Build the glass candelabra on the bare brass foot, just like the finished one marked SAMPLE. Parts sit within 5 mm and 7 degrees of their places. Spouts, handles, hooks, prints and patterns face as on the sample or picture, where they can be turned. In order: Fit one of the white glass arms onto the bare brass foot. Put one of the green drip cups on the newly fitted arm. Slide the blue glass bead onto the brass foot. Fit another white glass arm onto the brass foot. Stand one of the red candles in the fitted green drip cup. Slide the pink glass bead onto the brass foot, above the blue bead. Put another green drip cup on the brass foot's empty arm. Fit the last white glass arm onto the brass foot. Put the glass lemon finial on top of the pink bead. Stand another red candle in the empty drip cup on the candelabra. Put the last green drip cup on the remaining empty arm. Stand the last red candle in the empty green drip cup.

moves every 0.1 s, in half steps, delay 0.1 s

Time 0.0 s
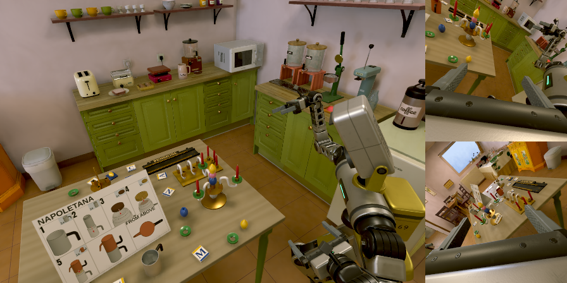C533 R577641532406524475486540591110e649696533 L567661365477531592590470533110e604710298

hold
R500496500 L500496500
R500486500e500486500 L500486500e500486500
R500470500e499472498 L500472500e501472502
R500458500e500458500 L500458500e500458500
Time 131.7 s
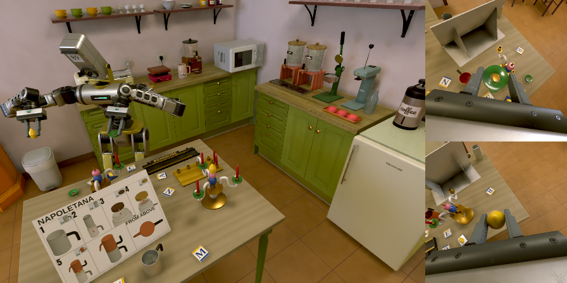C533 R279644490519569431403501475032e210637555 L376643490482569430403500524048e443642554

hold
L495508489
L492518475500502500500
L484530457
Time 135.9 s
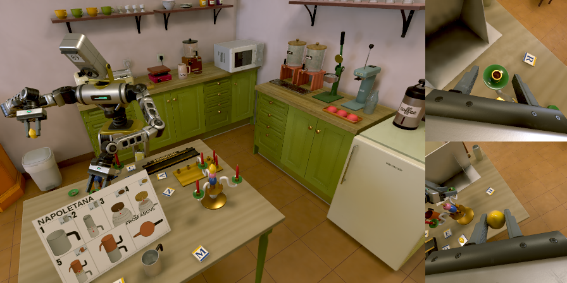C533 R279644490519569431403501475032e210637554 L359692441474570434406498535068e415662536

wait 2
L504486509
L509472522
L519452539
L529438553502496500467
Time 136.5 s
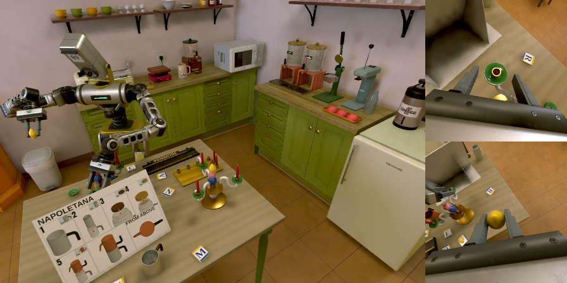C533 R279644490519569431403501475032e210637554 L360688444474570434406498535068e417661536

L547438561502488500500
L566448563502482500500
L582460561501474498500
L590470559501470498500e561476550
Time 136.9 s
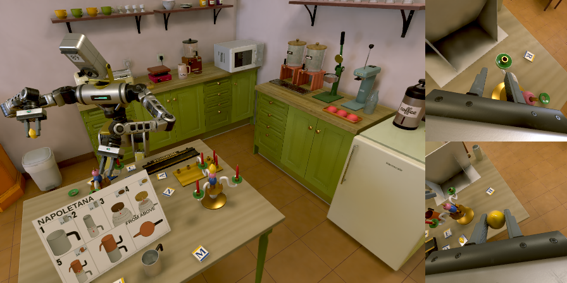C533 R279644490519569431403501474032e210637554 L372675457481571432403498525035e429658543

L594476558502468500500
L596476558504466499500
L596480560504466499500
L596484560504466499500
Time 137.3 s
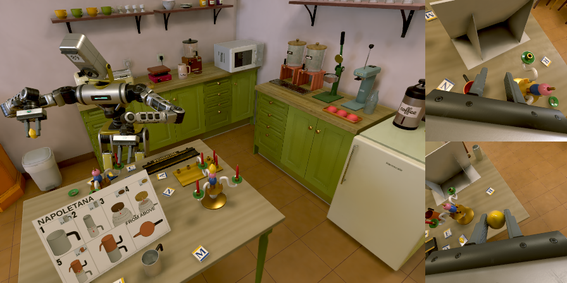C533 R279644490519569431403501475032e210637554 L392670470498572430400499501035e441653554

L598490559502466500500
L598498561502464500500
L596506562504464499500
L595510562504466499500
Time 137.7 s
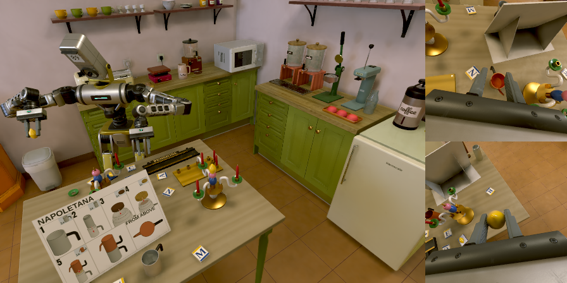C533 R279644490519569431403501474032e210637554 L413668483516573433403499475035e451647569

L594518560502466500500
L592524561502466500500
L590530561504466501500
L590536561502466501500
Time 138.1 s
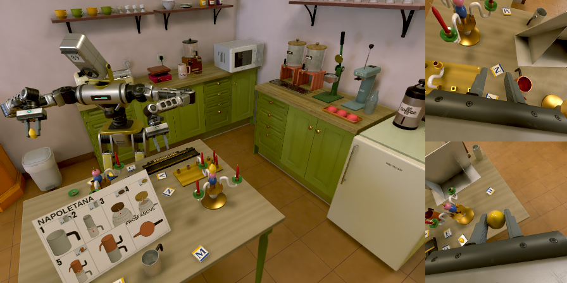C533 R279644490519569431403501475032e210637554 L433673497533574441413500452035e456639586

L588540560502468500500
L586542560502468500500
L587544558502468501500
L585544556502468501500
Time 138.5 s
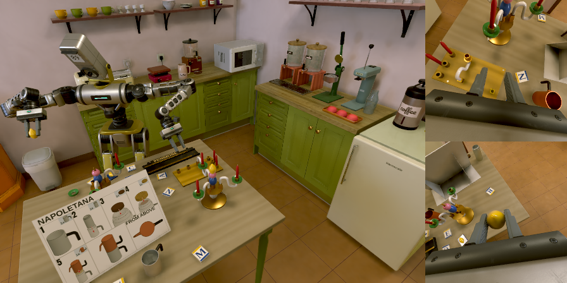C533 R279644490519569431403501475032e210637554 L453682510545575452427500431035e457628600

L581550547502472500500
L569556533502478500500
L549550515502486500500
L527536502
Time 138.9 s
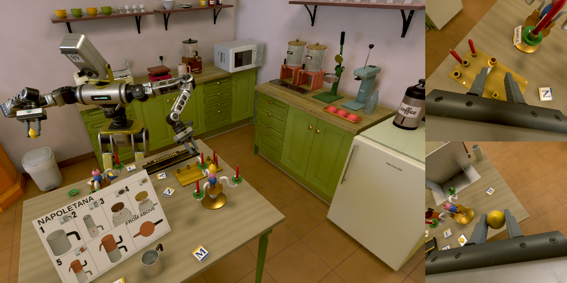C533 R279644490519569431403501475032e210637554 L469693519553576462442501419035e456623604

L511518495
L503506497
hold
hold
L505508497
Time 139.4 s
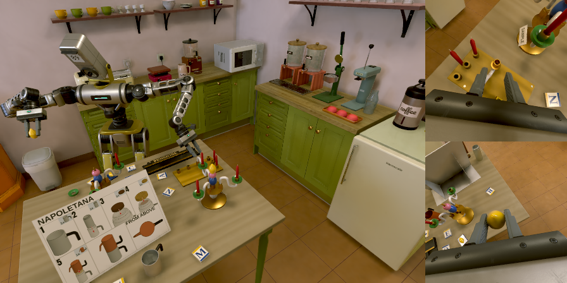C533 R279644490519569431403501475032e210637554 L471696518554576463442501418035e456625603

L512520489
L521532483
L526538478
L528538479
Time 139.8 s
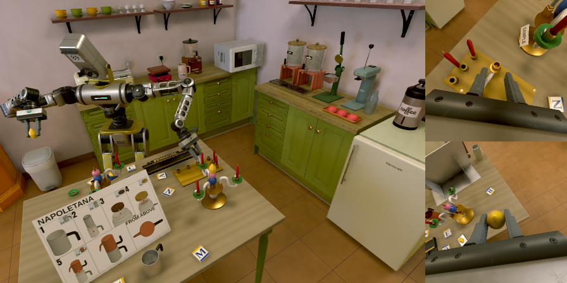C533 R279644490519569431403501475032e210637554 L475701516554576463442501418035e457627600

L525536482
L520530487
L514522491
L510514491
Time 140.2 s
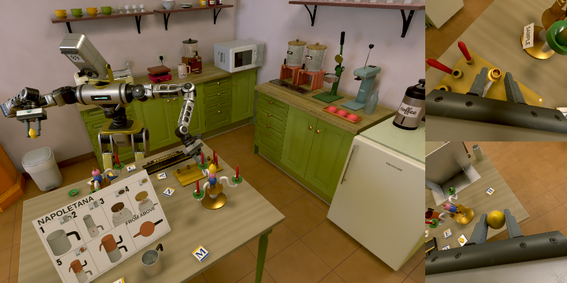C533 R279644490519569431403501475032e210637554 L480709512554576463442501418035e457633596

L507510494
L505504497
hold
hold
